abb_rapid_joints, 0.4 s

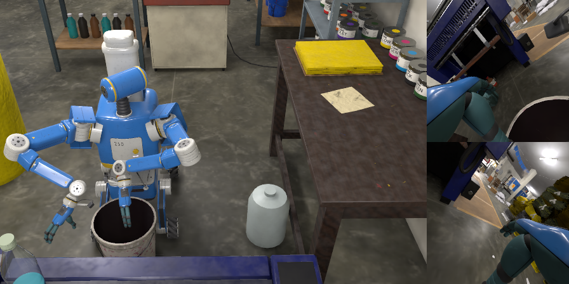R joints 93 70 -107 127 40 -87 126, 542 -267 392, 19 -15 -97, 76 -60 24, 96, tips 15 -21 118, 21 115 119, 4 115 120. L joints 98 43 -93 128 50 -92 121, 488 20 435, 17 3 -99, -97 -17 -17, 96, tips 15 21 118, 21 -115 119, 4 -116 120. Torso joints 46. Base. Camera 1842 342 1925, -78 4 -62, 6 100 0
T_ROB_R: MoveAbsJ [92.6,69.8,-107.3,127.3,40.4,-86.6,126.2], vmax, fine, tool0;
T_ROB_R: g_MoveTo 96.0;
T_ROB_R: Set_thumb [15.3,-21.3,118.2];
T_ROB_R: Set_index [21.2,114.7,118.8];
T_ROB_R: Set_middle [4.4,114.7,120.2];
T_ROB_L: MoveAbsJ [98.4,42.7,-92.6,128.3,50.3,-91.6,121.0], vmax, fine, tool0;
T_ROB_L: g_MoveTo 96.0;
T_ROB_L: Set_thumb [15.3,20.9,118.0];
T_ROB_L: Set_index [20.7,-115.1,119.3];
T_ROB_L: Set_middle [4.3,-115.9,119.9];
Set_torso [45.9];
Set_base [0.0,0.0,0.0];

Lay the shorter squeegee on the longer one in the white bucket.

Stop;
